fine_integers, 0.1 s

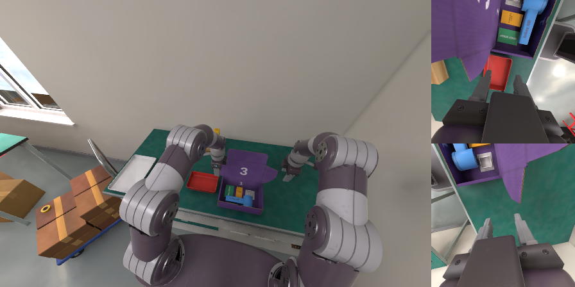R 519 -261 256, 10 -1 -100, 100 0 10, 50. L 490 98 238, 5 -1 -100, -100 0 -5, 50. Base. Head 12 44. Camera 23 16 905, 70 14 -70, 20 -98 0
51906,-26069,25571,21663,21695,962,4975,48977,9789,23850,-22055,22005,-699,5043,0,0,0,2024,7711

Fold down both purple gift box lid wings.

55016,-23686,24631,21606,21689,1083,4975,53788,12888,24862,-21770,21719,-1055,5043,-2,1,0,2034,7711
